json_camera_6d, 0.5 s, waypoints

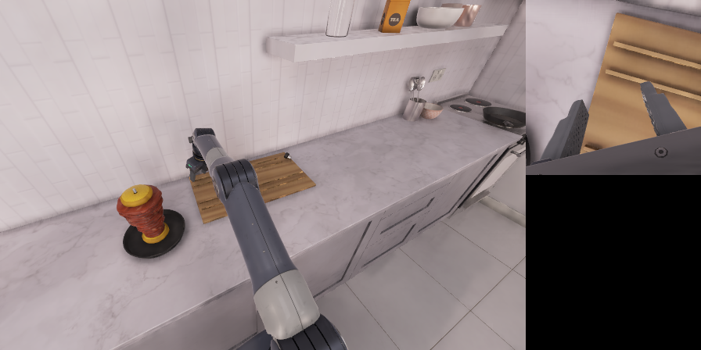R -282 -2 954, -31 60 74, 55 -52 65, 56. Base. Camera 701, 0 -77 -63
{"arm": {"position": [-0.282, -0.002, 0.954], "rotation": [-0.777, -0.608, 0.161, 0.546, -0.524, 0.654], "gripper": 0.056}, "base": [0.000, 0.000, 0.000]}

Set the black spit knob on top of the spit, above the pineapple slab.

{"arm": {"position": [-0.282, -0.002, 0.954], "rotation": [-0.777, -0.609, 0.161, 0.546, -0.523, 0.654], "gripper": 0.056}, "base": [0.002, -0.069, 0.000]}
